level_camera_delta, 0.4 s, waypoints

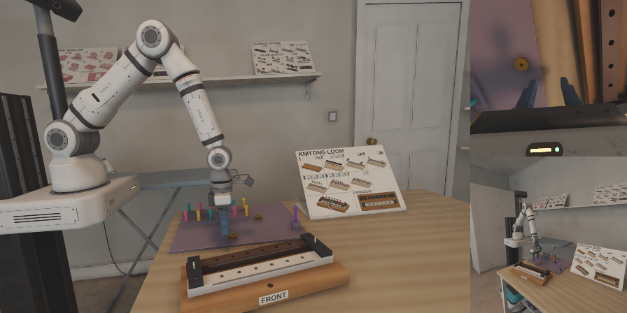R -52 322 638, 0 100 -1, 7 -1 -100, 42. Base. Camera 406, -1 15 99, 100 6 0

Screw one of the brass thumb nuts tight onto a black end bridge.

R520530553500452500500 B500500500
